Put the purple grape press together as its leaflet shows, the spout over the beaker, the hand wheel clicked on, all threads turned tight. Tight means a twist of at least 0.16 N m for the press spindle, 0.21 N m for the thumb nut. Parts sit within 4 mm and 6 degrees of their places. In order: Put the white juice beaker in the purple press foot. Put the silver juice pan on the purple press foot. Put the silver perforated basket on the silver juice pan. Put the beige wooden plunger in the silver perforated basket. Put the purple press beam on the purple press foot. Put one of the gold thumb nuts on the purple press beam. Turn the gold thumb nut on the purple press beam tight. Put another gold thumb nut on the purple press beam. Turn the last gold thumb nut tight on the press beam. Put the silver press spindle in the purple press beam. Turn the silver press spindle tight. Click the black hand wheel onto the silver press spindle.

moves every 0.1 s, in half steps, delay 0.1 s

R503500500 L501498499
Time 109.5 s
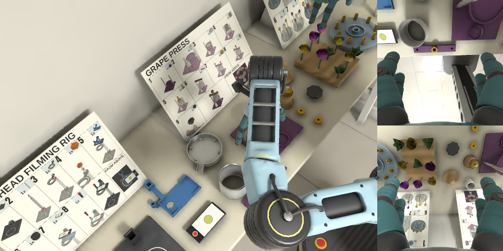C555 R584676468500600500428500431112t519434631i519566631m481566631r481434631e660633463 L523692378500600500572500569112t519566631i519434631m481434631r481566631e520650302

B500502499
B501509497
L501500499 B503518494
R496498493 B504527492
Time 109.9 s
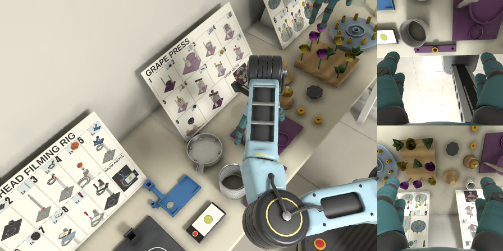C555 R584676467500600500427500431112t519434631i519566631m481566631r481434631e659633462 L522692377500600500573500569112t519566631i519434631m481434631r481566631e518650302

B505535489
B507542486
B508548484
B509554483
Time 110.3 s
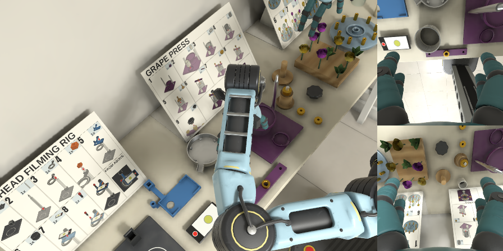C555 R574676459500600500425500434112t519434631i519566631m481566631r481434631e651633453 L509692372500600500575500566112t519566631i519434631m481434631r481566631e504650297

B510559482
B510562480
B510563480
B510563480
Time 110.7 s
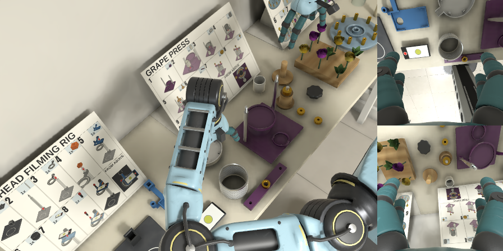C555 R558676448500600500421500439112t519434631i519566631m481566631r481434631e635633438 L488692365500600500579500561112t519566631i519434631m481434631r481566631e480650291

B510563480
B510561480
B510558481
B509553483
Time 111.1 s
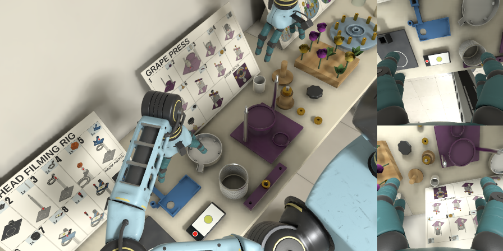C555 R541676437500600500418500443112t519434631i519566631m481566631r481434631e617633422 L466693358500600500582500557112t519566631i519434631m481434631r481566631e454650285

B507548485
B506541487
B505534489
B504526491
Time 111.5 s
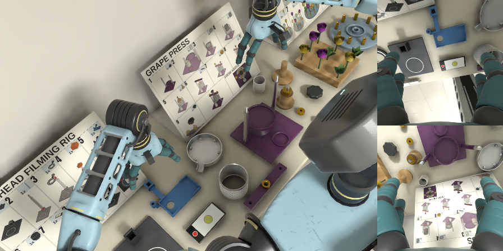C555 R528676430500600500415500447112t519434631i519566631m481566631r481434631e603633411 L450693354500600500585500553112t519566631i519434631m481434631r481566631e433650282

B503517494
B502508497
hold
hold
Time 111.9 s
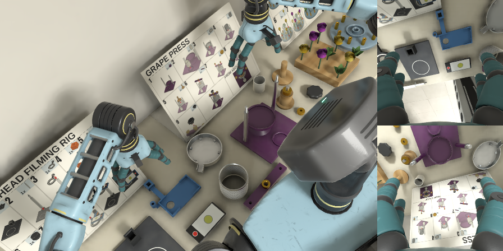C555 R524676428500600500414500448112t519434631i519566631m481566631r481434631e598633407 L445693354500600500586500552112t519566631i519434631m481434631r481566631e425650281

R504498498
hold
hold
hold
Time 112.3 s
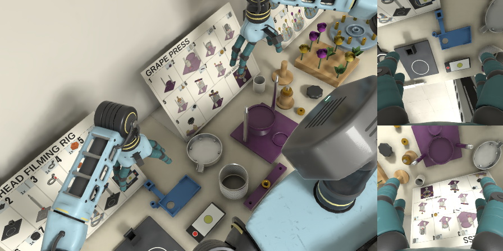C555 R525676428500600500414500448112t519434631i519566631m481566631r481434631e598633407 L445692354500600500586500552112t519566631i519434631m481434631r481566631e425650281

hold
hold
R506518511500498500500t500508500i500492500m500492500r500508500
R509540525500494500500t500512500i500488500m500488500r500512500
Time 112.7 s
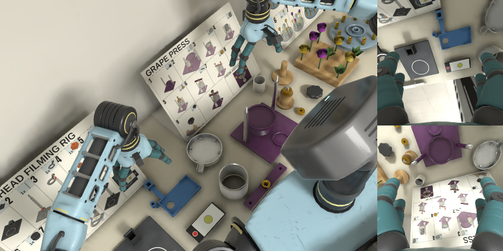C555 R525676428500600500414500448112t519435631i519565631m481565631r481435631e598633407 L445692354500600500586500552112t519566631i519434631m481434631r481566631e425650281

R516568545500490500500t500511500i500489500m500489500r500511500
R519588559500488500500t500511499i500490499m500490499r500510499
R522600567500486500500t500511500i500489500m500489500r500511500
R522604570501484501500t500511500i500489500m500489500r500511500
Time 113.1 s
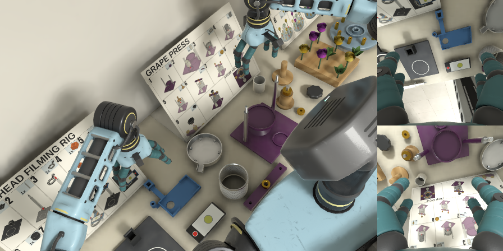C555 R527687436500600499417500444085t519450631i519551631m481551631r481449631e598638409 L445692354500600500586500552112t519566631i519434631m481434631r481566631e425650281

R523606571501484501500t500512500i500488500m500488500r500512500
R523608571501484501500t500512500i500489500m500489500r500511500
R523608571501484501500t500505500i500489500m500489500r500511500
R523608571503484500500t500505500i500495500m500495500r500505500
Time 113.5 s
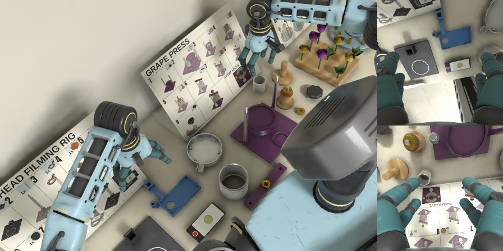C555 R530705448500600499423499436057t519465631i519538631m481538631r481462631e598646412 L445692354500600500586500552112t519566631i519434631m481434631r481566631e425650281

R523602569503486500500i500496500m500496500r500504500
R520594563503486500500t500507499i500491499m500491499r500509499
R516576550504490501500t500501500i500499500m500499500r500501500
R511556538504492501500t500499500i500500499m500500499r500500499
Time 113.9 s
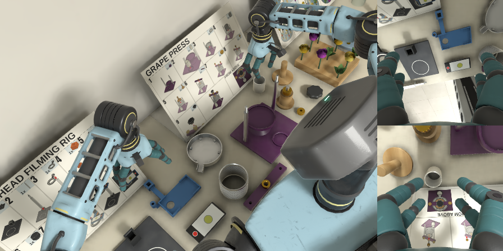C555 R534722460500600499429499430044t519470631i519530631m481530631r481470631e595655414 L445692354500600500586500552112t519566631i519434631m481434631r481566631e425650281

R508532521i500502500m500502500r500498500
R505514510
hold
R501500499
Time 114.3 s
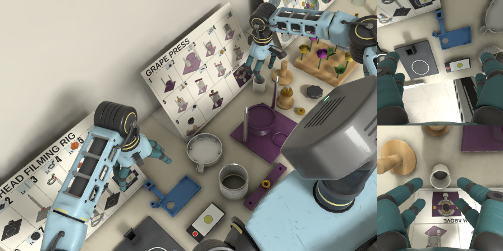C555 R535728464500600500430500428048t519468631i519532631m481532631r481468631e593659415 L445692354500600500586500552112t519566631i519434631m481434631r481566631e425650281

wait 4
R503498497
hold
hold
hold
R500518497
R500542497
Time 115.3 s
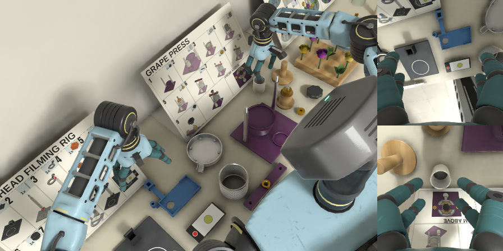C555 R535728463500600500430500428048t519468631i519532631m481532631r481468631e593659415 L445692354500600500586500552112t519566631i519434631m481434631r481566631e425650281

R500568497
R500582497497498500500
R501574499
R501558499500500500500
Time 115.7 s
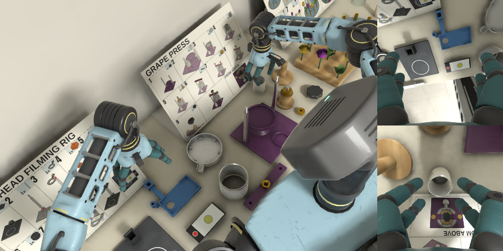C555 R534737463500600500431500428048t519468631i519532631m481532631r481468631e591663415 L445692354500600500586500552112t519566631i519434631m481434631r481566631e425650281

R501534499
hold
R501504499501500501500
hold
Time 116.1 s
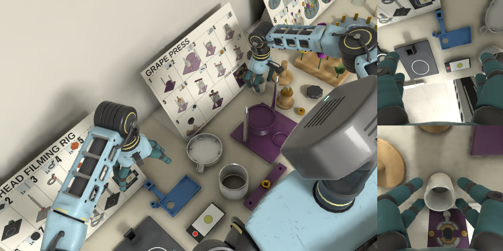C555 R534745463500600499431500428048t519468631i519532631m481532631r481468631e589667415 L445692354500600500586500552112t519566631i519434631m481434631r481566631e425650281

hold
hold
Rt500505500i500495500m500495500r500505500
hold
Rt500505500i500495500m500495500r500505500
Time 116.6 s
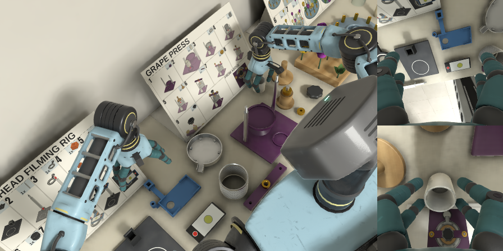C555 R534745464500600500431500428046t519469631i519531631m481531631r481469631e590667415 L445692354500600500586500552112t519566631i519434631m481434631r481566631e425650281

Rt500505500i500495500m500495500r500505500
Rt500505500i500495500m500495500r500505500
Rt500505500i500495500m500495500r500505500
Rt500505500i500495500m500495500r500505500
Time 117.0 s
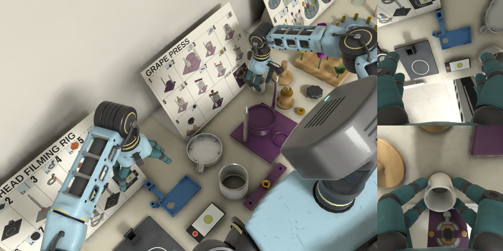C555 R534745463500600500431500428033t519476631i519525631m481525631r481475631e590667415 L445692354500600500586500552112t519566631i519434631m481434631r481566631e425650281

Rt500505500i500495500m500495500r500505500
Rt500501500i500499500m500499500r500501500
Rt500505498i500491497m500491497r500509497
Rt500511496i500483494m500482494r500517494
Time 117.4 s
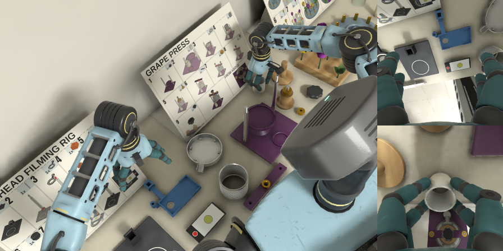C555 R534745463500600500431500428026t519480631i519522631m481522631r481478631e590667415 L445692354500600500586500552112t519566631i519434631m481434631r481566631e425650281

Rt500515494i500477490m500477490r500523490
R503484497i500478491m500478491r500521491e496486502
R503460497i500479492e503476500
R501426496r500520492
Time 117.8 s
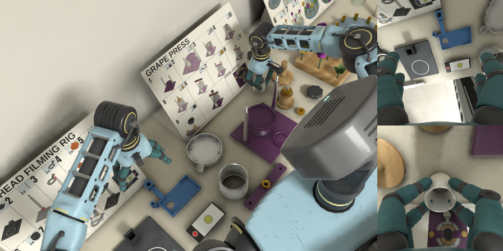C555 R534745463500600500431500428021t519482630i519519630m481519630r481481630e590667415 L445692354500600500586500552112t519566631i519434631m481434631r481566631e425650281

R501396493
R502374489
R505362486
R506360479
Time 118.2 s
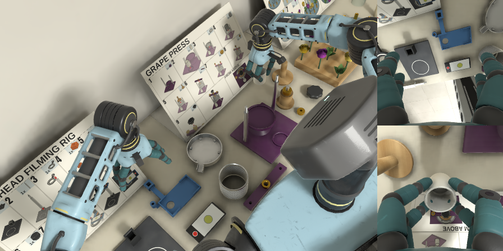C555 R534730463500600500431500428021t519482630i519519630m481519630r481481630e593659415 L445692354500600500586500552112t519566631i519434631m481434631r481566631e425650281

R506360470
R509366456
R511370444
R515384426
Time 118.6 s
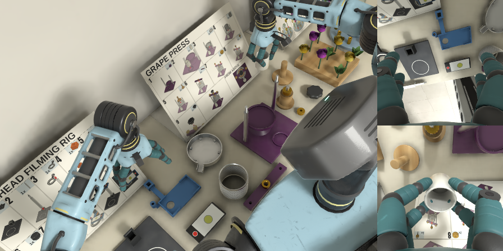C555 R535707459499600500431500428021t519482630i519519630m481519630r481481630e598650413 L445692354500600500586500552112t519566631i519434631m481434631r481566631e425650281

R520400409e547454479
R522426389
R524454375
R526484368
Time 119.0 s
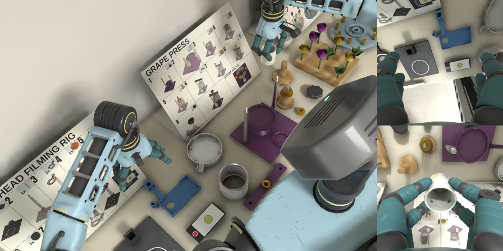C555 R538690445499600501431500428021t519482630i519519630m481519630r481481630e607642410 L445692354500600500586500552112t519566631i519434631m481434631r481566631e425650281

R527512366
R526540373
R523566385
R520590400e528524496
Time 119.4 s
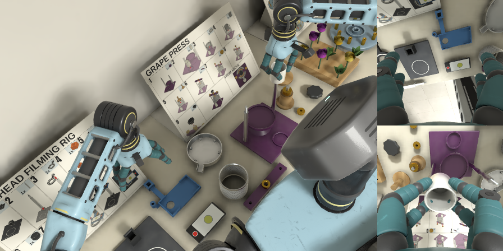C555 R542690423500600501431501428021t519482630i519519630m481519630r481481630e617642407 L445692354500600500586500552112t519566631i519434631m481434631r481566631e425650281

R517608417e518528501
R514622436e510534507
R510630452e500538511
R507632466e492540514
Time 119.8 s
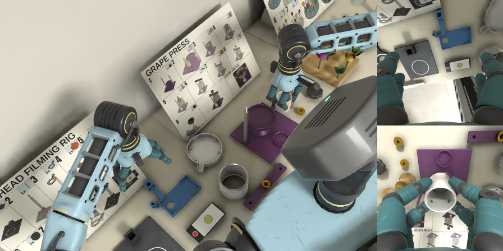C555 R545707409500600501431501428021t519482630i519519630m481519630r481481630e621647407 L445692354500600500586500552112t519566631i519434631m481434631r481566631e425650281

R508628477e486540515
R505612486
R504590490
R503560494
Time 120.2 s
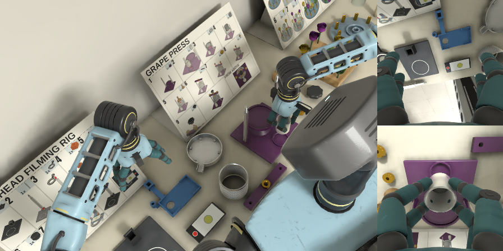C555 R546729405500600500431500428021t519482630i519519630m481519630r481481630e619653409 L445692354500600500586500552112t519566631i519434631m481434631r481566631e425650281

hold
hold
R501502499
hold
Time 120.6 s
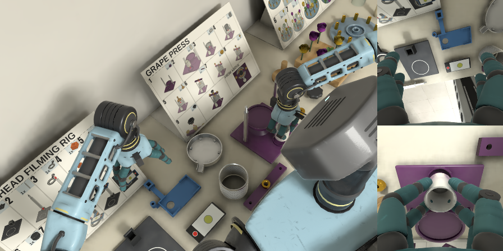C555 R546736404500600500431500428021t519482630i519519630m481519630r481481630e618656410 L445692354500600500586500552112t519566631i519434631m481434631r481566631e425650281

hold
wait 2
R500502500
R501504501
R501508501
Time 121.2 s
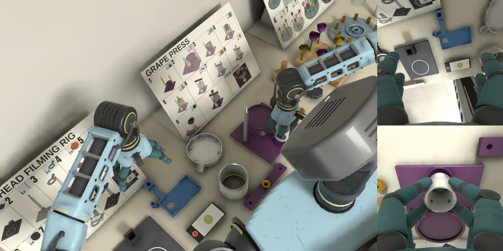C555 R546737404500600500431500428021t519482630i519519630m481519630r481481630e618656410 L445692354500600500586500552112t519566631i519434631m481434631r481566631e425650281

R501512499
R501514499t499512496i501479491m501479491r501520492
R501514499
R501514499
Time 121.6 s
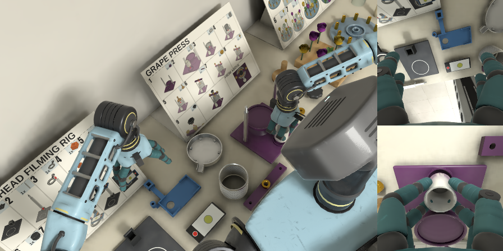C555 R546739405500600500431500428021t519482630i519519630m481519630r481481630e617657410 L445692354500600500586500552112t519566631i519434631m481434631r481566631e425650281

R501514499i501479491m501479491r501520492
R501512499i501479491m501479491r501520492
R501510499i501480491m501479491r501520492
R501508499i501480491m501479491r501520492
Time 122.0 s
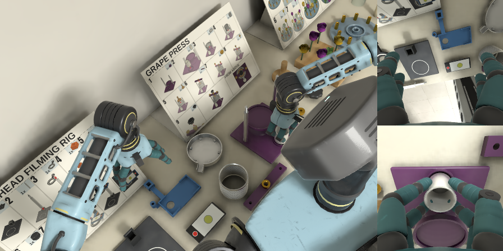C555 R546741405500600500431500428021t519482630i519519630m481519630r481481630e617658411 L445692354500600500586500552112t519566631i519434631m481434631r481566631e425650281

R501506499i501480491m501479491r501520492
R501506499i501480492m501479491r501520492
R501504499i501480492m501479491r501520492
R501504499i501480492m501479491r501520492
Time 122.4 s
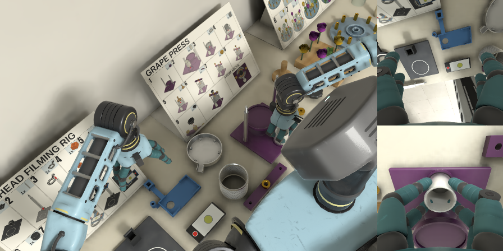C555 R546743405500600500431500428021t519482630i519519630m481519630r481481630e616658411 L445692354500600500586500552112t519566631i519434631m481434631r481566631e425650281

R501504499i501480492m501479492r501520492
R501498499i501480492m501479492r501520492
Ri501480492m501479492r501520492
Ri501480492m501479491r501520492
R501500499i501480492m501479491r501520492
Ri501480492m501479491r501520492
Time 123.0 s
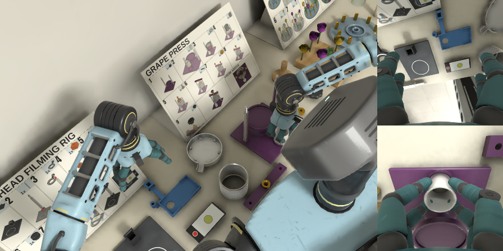C555 R546743404500600500431500428021t519482630i519519630m481519630r481481630e616658411 L445692354500600500586500552112t519566631i519434631m481434631r481566631e425650281

Ri501480492m501479491r501520492
Rt499511496i501483493m501482493r501517493
Rt500504499i501493498m501492498r501507498
Rt500499500i500501500m500501500r500499500
Rt500497500i500503500m500503500r500497500
Rt500496500i500504500m500504500r500496500
Rt500493500i500507500m500507500r500493500
R501498499t499493500i500507500m500507500r500493500
R501488499500498500500t499496500i500504500m500504500r500496500
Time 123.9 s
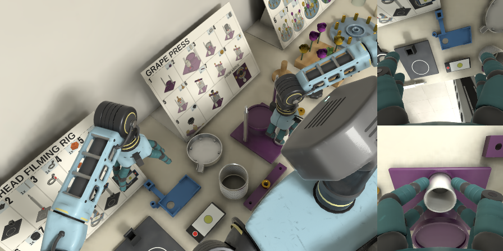C555 R546743404500600500431500428032t519476630i519524630m481524631r481476631e616658411 L445692354500600500586500552112t519566631i519434631m481434631r481566631e425650281

R501472499
R501456499
R501446499501496501500
R501448499501494501500
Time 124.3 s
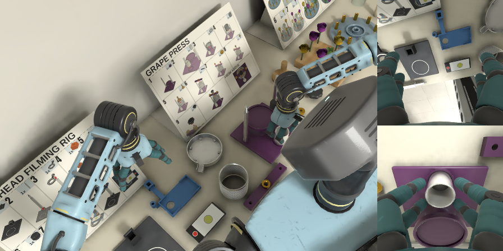C555 R546739404500600500431500427040t518472630i519528631m481528631r481472631e617657410 L445692354500600500586500552112t519566631i519434631m481434631r481566631e425650281

R501456499501490499500
R501472499
hold
R501494499500498500500
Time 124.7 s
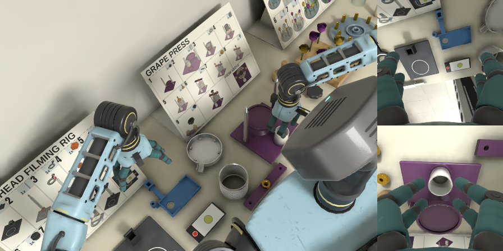C555 R546731404500600501434500424040t518472630i519528631m481528631r481472631e619655409 L445692354500600500586500552112t519566631i519434631m481434631r481566631e425650281

R501498499
hold
hold
Rt500498501i500502501m500502501r500498501
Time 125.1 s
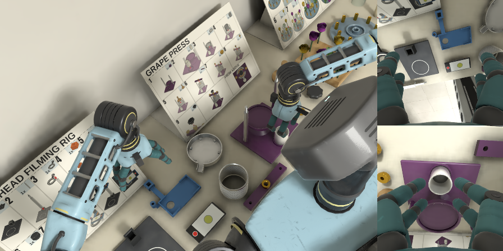C555 R546731404500600500435500424040t518472630i519528631m481528631r481472631e619655409 L445692354500600500586500552112t519566631i519434631m481434631r481566631e425650281

Rt500484502i500516502m500516502r500484502
Rt500461499i500540498m500540498r500460498
Rt500446487i500554488m500552489r500448489
Rt500454481i500548482m500548482r500453482
Rt500472483i500532482m500533482r500468482
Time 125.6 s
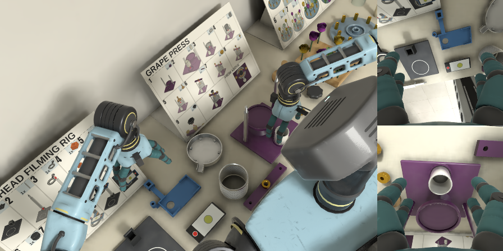C555 R546731404500600500435500424112t518434630i519562631m481562631r481438631e619655409 L445692354500600500586500552112t519566631i519434631m481434631r481566631e425650281

hold
hold
hold
R494474497500502500500t501511507i500489507m500490506r500511507
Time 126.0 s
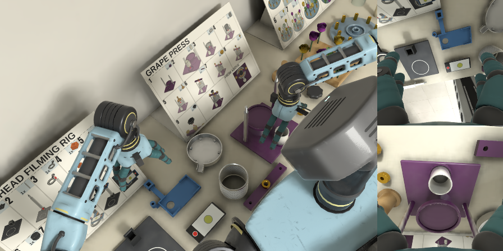C555 R546731404500600500435500424112t518406613i519593614m481594613r481407614e619655409 L445692354500600500586500552112t519566631i519434631m481434631r481566631e425650281

R483446498500504500500t501513509i500487509m500486509r500513509
R457420496500506500500t500513508i500487508r500513508
R430408492500506500500t500511507i500488508m500489507r500512507e435450511
R406410489500506500500t500500499i500499500m500499500r500500499e408446513
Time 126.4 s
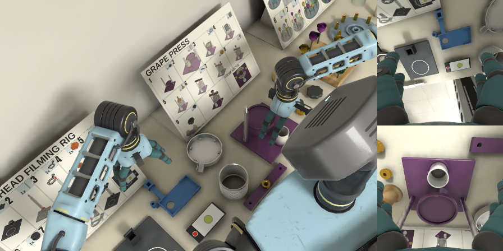C555 R543724404500600501434500425112t519419622i519582621m481583621r481418622e617652410 L446692354500600500586500552112t519566631i519434631m481434631r481566631e425650281

R389418487500506500500t500507504i500489505m500489506r500510505e391448510
R379428485499508501500t500503502i500495503m500495503r500503502e380460505
R374438486499508501500t500509505i500487506m500487506r500512506e374466497
R368448486499508501500t500500501i500501501m500499501r500500501
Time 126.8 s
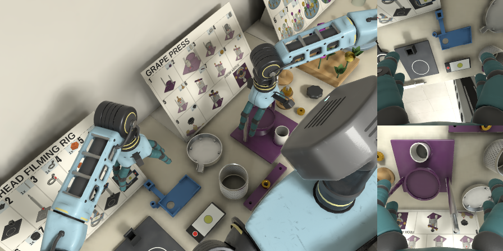C555 R526710403501600500431501428112t519426626i519573626m481575626r481426626e601643411 L445692354500600500586500552112t519566631i519434631m481434631r481566631e425650281

R367460484500508503500t500504502i500495502m500493503r500506503
R364480484500508503500t500497499i500505498m500504499r500496499
R365506486500508503500t500498499
R379544488500508503500i500504498r500496498
